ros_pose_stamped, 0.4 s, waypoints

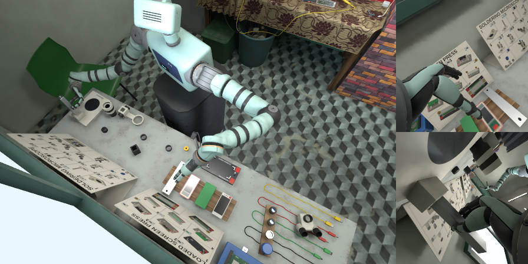R 587 -357 124, 92 39 3, -39 92 -2, 18, tips 13 24 107, 18 55 107, 3 55 108. L 404 435 279, 6 -31 -95, -99 -10 -3, 81, tips 13 10 103, 18 -89 104, 3 -90 105. Base. Camera 527 712 1159, -29 -37 -89, -72 69 -5
right_pose: {position: {x: 0.5867, y: -0.3574, z: 0.1239}, orientation: {x: -0.144, y: 0.681, z: 0.134, w: 0.705}}
right_gripper: {position: 0.0184}
right_thumb: {thumb_x: 0.0130, thumb_y: 0.0240, thumb_z: 0.1069}
right_index: {index_x: 0.0178, index_y: 0.0551, index_z: 0.1071}
right_middle: {middle_x: 0.0028, middle_y: 0.0549, middle_z: 0.1081}
left_pose: {position: {x: 0.4044, y: 0.4346, z: 0.2790}, orientation: {x: 0.730, y: -0.665, z: 0.127, w: 0.097}}
left_gripper: {position: 0.0806}
left_thumb: {thumb_x: 0.0127, thumb_y: 0.0103, thumb_z: 0.1033}
left_index: {index_x: 0.0178, index_y: -0.0890, index_z: 0.1043}
left_middle: {middle_x: 0.0034, middle_y: -0.0895, middle_z: 0.1052}
base: {forward: 0.0000, left: 0.0000, turn_left: 0.000}

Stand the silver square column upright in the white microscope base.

right_pose: {position: {x: 0.5868, y: -0.3577, z: 0.1204}, orientation: {x: -0.144, y: 0.682, z: 0.134, w: 0.705}}
right_gripper: {position: 0.0036}
right_thumb: {thumb_x: 0.0138, thumb_y: 0.0553, thumb_z: 0.0957}
right_index: {index_x: 0.0170, index_y: 0.0403, index_z: 0.1025}
right_middle: {middle_x: 0.0037, middle_y: 0.0407, middle_z: 0.1027}
left_pose: {position: {x: 0.4039, y: 0.4350, z: 0.2790}, orientation: {x: 0.730, y: -0.665, z: 0.127, w: 0.097}}
